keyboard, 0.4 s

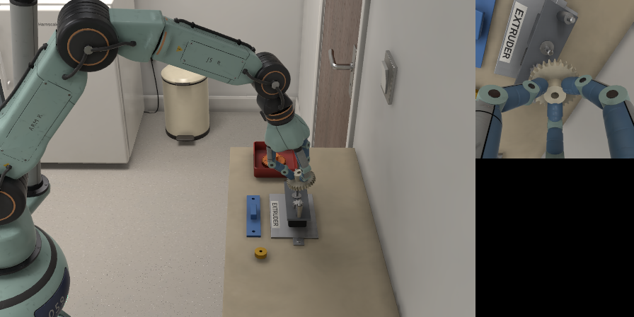R 132 755 1084, 30 95 5, 95 -29 -10, 18, tips 0 -17 146, 15 8 146, -14 9 146. Base. Camera 890, 0 55 83, 100 0 0

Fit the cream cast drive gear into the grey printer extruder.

> f25 w22 k3 e1 j15 x15
